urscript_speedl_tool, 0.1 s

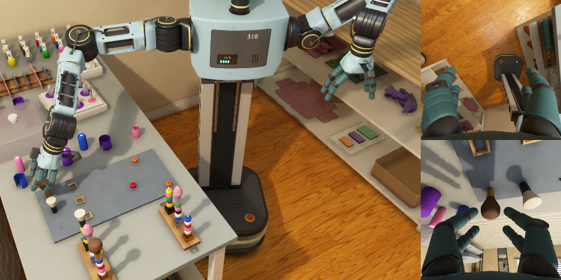R -489 989 868, -44 88 -17, 36 0 -93, 42, tips 19 -29 131, 19 29 132, -19 29 131, -19 -29 131. L 426 715 995, 0 100 0, -99 0 -10, 112, tips 19 66 131, 19 -66 131, -19 -66 131, -19 66 131. Base. Camera 1076, 2 68 74, 100 -4 0

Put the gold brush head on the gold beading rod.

speedl(in_tool([0.000, 0.000, 0.000, 0.00, 0.00, 0.00]), a=5) # right
rq_move(183) # right
set_thumb([0.000, 0.056, -0.009]) # right
set_index([0.000, -0.075, -0.010]) # right
set_middle([0.000, -0.070, -0.010]) # right
set_ring([0.000, 0.063, -0.020]) # right
speedl(in_tool([0.000, 0.000, 0.000, 0.00, 0.00, 0.00]), a=5) # left
rq_move(0) # left
set_thumb([0.000, 0.000, 0.000]) # left
set_index([0.000, 0.000, 0.000]) # left
set_middle([0.000, 0.000, 0.000]) # left
set_ring([0.000, 0.000, 0.000]) # left
set_base([0.000, 0.000, 0.00])
